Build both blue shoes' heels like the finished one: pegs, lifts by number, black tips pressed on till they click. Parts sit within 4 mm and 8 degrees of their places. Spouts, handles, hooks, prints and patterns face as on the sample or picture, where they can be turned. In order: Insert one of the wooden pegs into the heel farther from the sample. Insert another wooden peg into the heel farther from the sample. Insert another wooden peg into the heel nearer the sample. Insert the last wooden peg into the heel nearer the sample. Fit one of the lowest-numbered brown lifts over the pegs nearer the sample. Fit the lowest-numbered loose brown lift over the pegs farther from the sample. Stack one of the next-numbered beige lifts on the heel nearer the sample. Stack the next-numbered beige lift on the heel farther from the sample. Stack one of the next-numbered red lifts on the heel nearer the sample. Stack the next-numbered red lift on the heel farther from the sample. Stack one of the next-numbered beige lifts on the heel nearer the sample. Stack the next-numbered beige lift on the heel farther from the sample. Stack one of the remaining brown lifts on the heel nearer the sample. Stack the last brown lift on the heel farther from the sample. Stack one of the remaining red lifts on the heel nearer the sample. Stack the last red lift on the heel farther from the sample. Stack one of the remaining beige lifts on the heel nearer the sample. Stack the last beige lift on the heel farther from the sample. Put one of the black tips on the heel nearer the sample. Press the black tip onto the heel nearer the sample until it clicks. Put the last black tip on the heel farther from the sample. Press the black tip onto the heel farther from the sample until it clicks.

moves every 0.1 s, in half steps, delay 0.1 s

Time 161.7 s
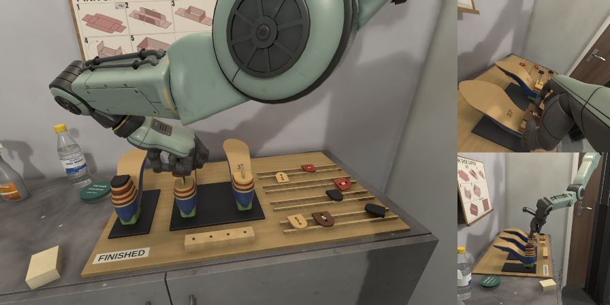C525 R470564367498596527600500507023t523527629i523583631m508554575r486552568e514496303

R500500500
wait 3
R501502498
R501504498504500502500
R503508499504498500500
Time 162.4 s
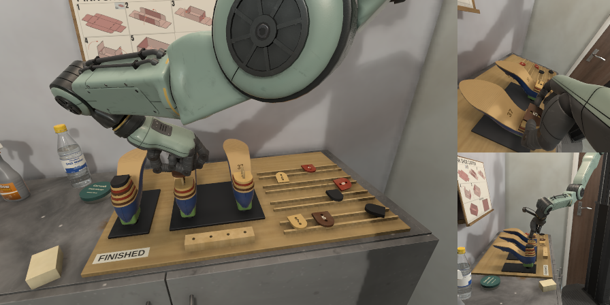C525 R469564367498597526600500507023t523527629i523583631m508554575r486552568e514496303

R503510499
R501512498502500501500
R500512500
R500510500500498500500
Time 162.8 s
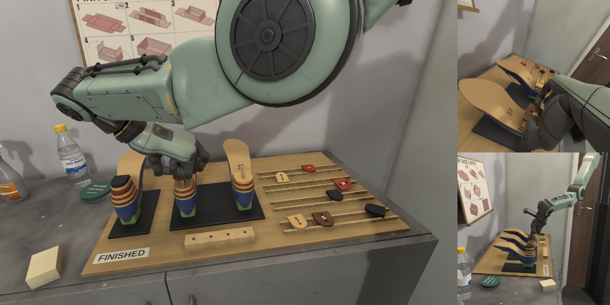C525 R470566367498596528600500508023t523527629i523583631m508554575r486552568e514496302

R500510500500496500500
R500510500500496500500
R502510501
R502510501500496500500
